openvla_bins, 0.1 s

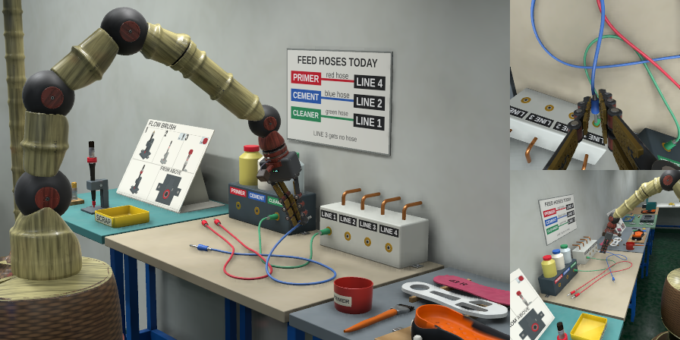R 115 123 2140, 33 89 33, -82 9 57, 14. Base. Camera 617, -1 -98 -18

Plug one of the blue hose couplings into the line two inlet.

142 135 129 131 142 141 0 128 128 128
